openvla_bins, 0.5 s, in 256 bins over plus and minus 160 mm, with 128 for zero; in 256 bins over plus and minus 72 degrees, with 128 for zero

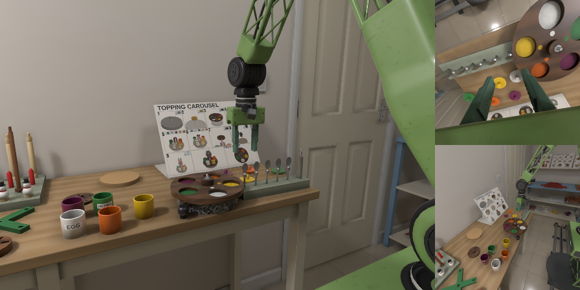R 87 18 923, 0 97 23, -93 9 -36, 54. Base. Camera 376, 0 -97 -23

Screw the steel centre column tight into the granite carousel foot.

199 116 150 128 71 114 78 128 128 128
